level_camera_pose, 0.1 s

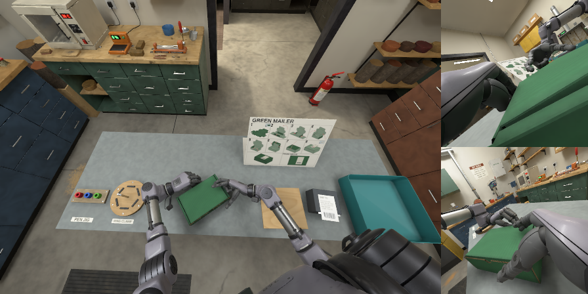R 1 746 122, -77 47 -44, -54 -11 84, 96, tips 15 -13 123, 26 104 125, 5 106 125, -11 40 66, -27 38 60. L -114 785 201, 69 66 28, -57 74 -36, 0, tips 15 -42 124, 21 -52 125, 5 -50 125, -12 -41 61, -27 -39 55. Base. Camera 838, 0 89 46, 100 0 0
R500686281423547456446489584096t500500500i500500500m500500500r500500500l500500500 L471696300569566528443574464000t500500500i500500500m500500500r500500500l500500500 B500500500

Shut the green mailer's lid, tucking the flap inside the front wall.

R500686280423547456446489584096t500500501i501502499 Lt500497499i500502499m500500499
